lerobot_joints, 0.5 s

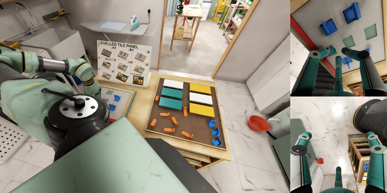R joints -9 101 12 114 -113 107 82, 344 -476 267, 0 0 -100, 0 100 0, 142, tips 0 -82 147, 71 41 147, -71 41 147. L joints 69 118 -105 117 -116 65 22, 134 591 84, 1 3 -100, 78 62 3, 19, tips 0 18 147, 15 -8 146, -15 -9 147. Torso joints 489. Base. Head 50 50. Camera 71 59 641, 42 49 -76, 76 -65 0
{"right_j1.pos": -9.0, "right_j2.pos": 101.2, "right_j3.pos": 12.3, "right_j4.pos": 114.4, "right_j5.pos": -112.6, "right_j6.pos": 107.0, "right_j7.pos": 82.2, "right_grip.pos": 100, "right_thumb_x.pos": 0.0, "right_thumb_y.pos": -81.8, "right_thumb_z.pos": 146.7, "right_index_x.pos": 70.7, "right_index_y.pos": 40.8, "right_index_z.pos": 146.7, "right_middle_x.pos": -70.7, "right_middle_y.pos": 40.8, "right_middle_z.pos": 146.7, "left_j1.pos": 69.3, "left_j2.pos": 117.8, "left_j3.pos": -104.8, "left_j4.pos": 116.7, "left_j5.pos": -116.1, "left_j6.pos": 64.8, "left_j7.pos": 21.6, "left_grip.pos": 13, "left_thumb_x.pos": 0.0, "left_thumb_y.pos": 17.5, "left_thumb_z.pos": 146.8, "left_index_x.pos": 15.3, "left_index_y.pos": -8.5, "left_index_z.pos": 146.3, "left_middle_x.pos": -14.9, "left_middle_y.pos": -8.7, "left_middle_z.pos": 146.6, "t1.pos": 489.4, "forward.pos": 0.0, "left.pos": 0.0, "turn_left.pos": 0.0, "pan.pos": 49.5, "tilt.pos": 49.8}

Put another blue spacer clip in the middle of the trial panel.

{"right_j1.pos": -8.7, "right_j2.pos": 101.2, "right_j3.pos": 12.1, "right_j4.pos": 114.5, "right_j5.pos": -112.7, "right_j6.pos": 107.2, "right_j7.pos": 82.2, "right_grip.pos": 100, "right_thumb_x.pos": 0.0, "right_thumb_y.pos": -81.8, "right_thumb_z.pos": 146.7, "right_index_x.pos": 70.7, "right_index_y.pos": 40.8, "right_index_z.pos": 146.7, "right_middle_x.pos": -70.7, "right_middle_y.pos": 40.8, "right_middle_z.pos": 146.8, "left_j1.pos": 69.2, "left_j2.pos": 100.3, "left_j3.pos": -98.6, "left_j4.pos": 130.8, "left_j5.pos": -130.4, "left_j6.pos": 77.9, "left_j7.pos": 54.3, "left_grip.pos": 13, "left_thumb_x.pos": 0.0, "left_thumb_y.pos": 17.2, "left_thumb_z.pos": 146.5, "left_index_x.pos": 15.5, "left_index_y.pos": -8.5, "left_index_z.pos": 146.3, "left_middle_x.pos": -14.8, "left_middle_y.pos": -8.9, "left_middle_z.pos": 146.9, "t1.pos": 489.6, "forward.pos": 0.0, "left.pos": 0.0, "turn_left.pos": 0.0, "pan.pos": 49.4, "tilt.pos": 49.8}
